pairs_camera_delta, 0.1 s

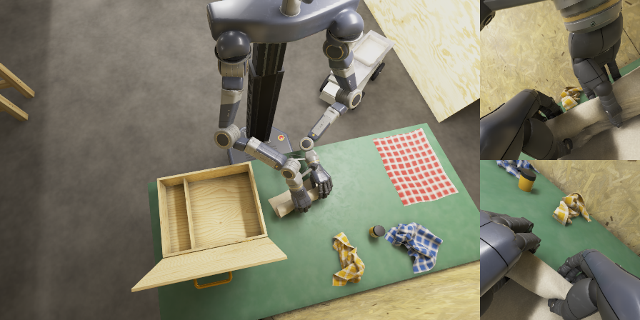R 290 195 1208, 10 35 93, 43 83 -35, 24, tips 15 27 124, 21 67 125, 4 65 125, -12 64 122, -28 64 109. L 365 160 1208, 14 90 41, -29 -35 89, 30, tips 15 -25 124, 21 -69 125, 4 -70 125, -13 -64 122, -28 -66 109. Base. Camera 2060, 0 -39 -92

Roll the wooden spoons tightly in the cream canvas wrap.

R: position x=+0 y=+0 z=+0 rotation rx=+0.1 ry=+0.0 rz=+0.1 grip=-2 thumb thumb_x=+0 thumb_y=+2 thumb_z=+0 index index_x=+0 index_y=-1 index_z=-1 middle middle_x=+0 middle_y=+0 middle_z=+0 ring ring_x=+0 ring_y=-3 ring_z=-1 little little_x=+0 little_y=+0 little_z=+0 | L: position x=-1 y=-3 z=-2 rotation rx=+0.6 ry=-0.2 rz=+0.4 grip=+6 thumb thumb_x=+0 thumb_y=+4 thumb_z=+0 index index_x=+0 index_y=-4 index_z=+0 middle middle_x=+0 middle_y=-3 middle_z=+0 ring ring_x=+0 ring_y=-9 ring_z=+0 little little_x=+0 little_y=-9 little_z=+0
